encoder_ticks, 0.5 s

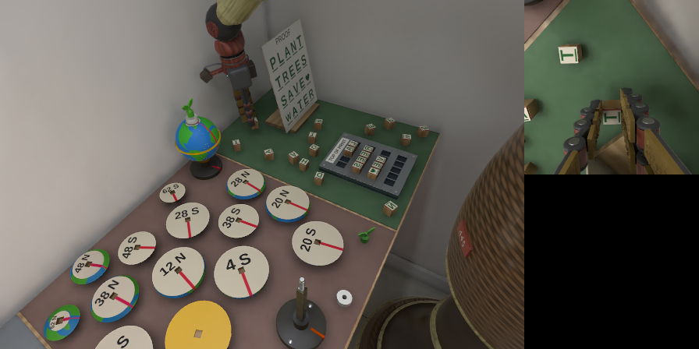R joints 28 59 28 43 -7 52 127, 680 -377 65, -9 -5 -99, 48 -88 0, 21. Torso joints 375. Base. Camera 438 338 602, 21 -66 -72, -97 -21 -8
2370,2723,2370,2538,1974,2641,3492,21,375,0,0,2048

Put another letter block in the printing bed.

2360,2504,2499,2757,1936,2469,3044,13,375,0,0,2048
